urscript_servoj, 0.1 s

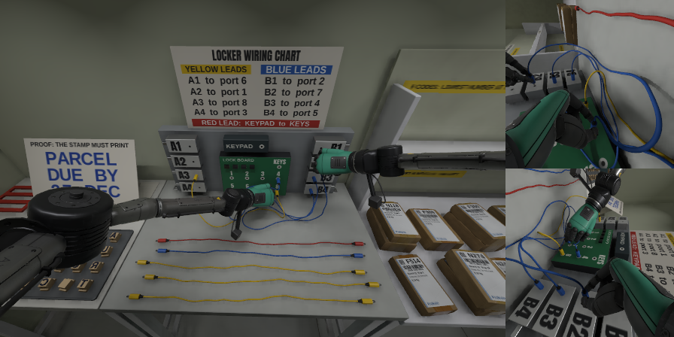R joints 111 50 -139 88 21 12 16, 624 -223 191, 75 -3 -66, 4 100 1, 2, tips 14 33 125, 16 56 126, 6 44 68, -10 41 61, -22 40 55. L joints 72 16 -109 64 -10 -9 31, 630 -36 53, 79 0 -61, 0 100 1, 2, tips 14 -34 124, 16 -58 126, 7 -44 69, -10 -41 61, -21 -40 55. Torso joints 321. Base. Head 0 36. Camera 112 0 609, 78 0 -63, 0 -100 0
servoj([1.9386, 0.8694, -2.4197, 1.5361, 0.3581, 0.2131, 0.2716]) # right
rq_move(250) # right
set_thumb([0.014, 0.033, 0.125]) # right
set_index([0.016, 0.056, 0.126]) # right
set_middle([0.006, 0.044, 0.068]) # right
set_ring([-0.010, 0.041, 0.061]) # right
set_little([-0.022, 0.040, 0.055]) # right
servoj([1.2648, 0.2803, -1.8953, 1.1104, -0.1829, -0.1497, 0.5449]) # left
rq_move(250) # left
set_thumb([0.014, -0.034, 0.124]) # left
set_index([0.016, -0.058, 0.126]) # left
set_middle([0.007, -0.044, 0.069]) # left
set_ring([-0.010, -0.041, 0.061]) # left
set_little([-0.021, -0.040, 0.055]) # left
set_torso([0.321])
set_base([0.000, 0.000, 0.0000])
set_head([0.0001, 0.6266])

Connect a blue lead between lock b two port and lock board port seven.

servoj([1.9412, 0.8451, -2.4308, 1.5074, 0.3627, 0.2295, 0.2911]) # right
rq_move(255) # right
set_thumb([0.014, 0.039, 0.124]) # right
set_index([0.017, 0.049, 0.124]) # right
set_little([-0.021, 0.040, 0.055]) # right
servoj([1.2652, 0.2693, -1.8941, 1.0855, -0.1802, -0.1346, 0.5451]) # left
rq_move(255) # left
set_thumb([0.015, -0.038, 0.123]) # left
set_index([0.017, -0.054, 0.124]) # left
set_head([0.0020, 0.6266])
